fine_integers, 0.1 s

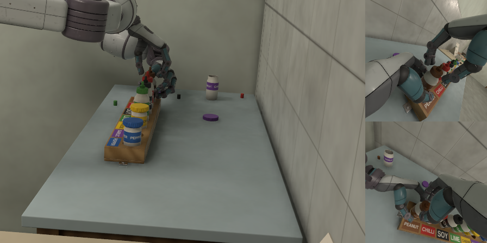R 580 430 152, -1 0 -100, 100 2 -1, 46, tips 21 24 153, 34 91 154, 9 91 154. L 580 434 81, -32 -82 -47, -93 36 0, 57, tips 21 -19 154, 34 -96 155, 9 -97 155. Base. Camera 1040 -1432 554, -17 94 -29, 98 20 7
57984,42996,15195,-21902,-22428,207,4628,2091,2447,15330,3375,9086,15403,901,9143,15422,57978,43415,8133,12133,-17681,7235,5703,2100,-1911,15356,3371,-9647,15468,930,-9660,15462,0,0,0

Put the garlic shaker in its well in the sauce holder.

58367,42158,17695,-21898,-22429,210,4618,2096,2449,15338,3379,9075,15405,898,9121,15418,58350,44350,8732,12133,-17686,7238,6453,2100,-1525,15356,3371,-10030,15469,929,-10026,15461,-14,3,0
